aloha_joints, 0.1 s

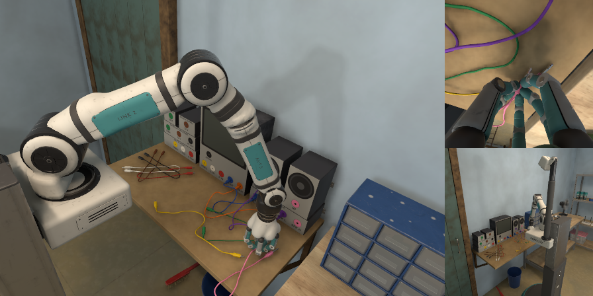R joints 37 58 96 0 27 79, 490 -318 40, -1 1 -100, -44 -90 0, 7, tips 0 -11 146, 18 -6 145, 6 8 146, -8 12 145, -14 -5 145. Torso joints 894. Base. Camera -96 -623 853, 63 55 -55, 69 -72 7
[0.639, 1.005, 1.672, 0.005, 0.471, 1.381, 0.05, 0.000, -0.011, 0.146, 0.018, -0.006, 0.145, 0.006, 0.008, 0.146, -0.008, 0.012, 0.145, -0.014, -0.005, 0.145, 0.894, 0.000, 0.000, 0.000]

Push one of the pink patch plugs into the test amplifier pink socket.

[0.639, 1.018, 1.664, 0.007, 0.464, 1.380, 0.00, 0.000, 0.004, 0.137, 0.002, -0.001, 0.134, -0.006, -0.008, 0.132, 0.003, -0.004, 0.133, 0.003, 0.002, 0.134, 0.894, 0.000, 0.000, 0.000]
